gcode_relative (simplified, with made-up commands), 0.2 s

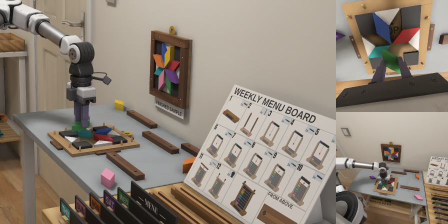R 583 46 71, 0 1 -100, 31 -95 -1, 33. Base. Camera 294 -1666 598, 31 91 -27, 95 -31 4

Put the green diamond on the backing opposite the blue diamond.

G91 G1 X1.6 Y-15.7 Z-13.6 A-0.2 B-0.1 C-4.4 S26.5
